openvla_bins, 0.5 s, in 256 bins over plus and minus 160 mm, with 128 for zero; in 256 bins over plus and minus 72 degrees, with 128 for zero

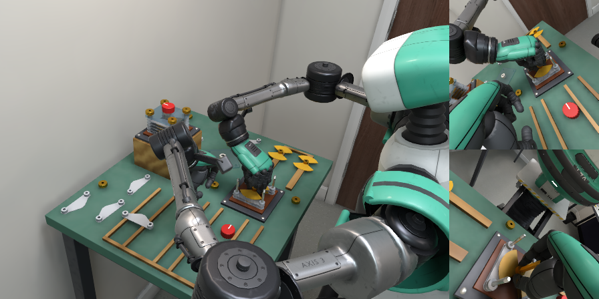R 78 98 1044, -7 85 52, 86 32 -40, 4, tips 16 33 124, 16 59 125, 6 46 61, -10 43 56, -22 42 51. L -49 99 917, -7 82 57, -45 48 -75, 13, tips 17 -27 106, 17 -66 108, 6 -43 74, -10 -40 66, -21 -39 60. Base. Camera 709, 8 -82 -57

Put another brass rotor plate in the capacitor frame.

128 128 128 128 128 128 25 127 119 130 127 137 130 128 129 127 128 128 128 128 128 128 128 128 128 128 128 128 34 128 128 128 128 128 128 128 128 128 128 128 128 128 128 128 128 128 128
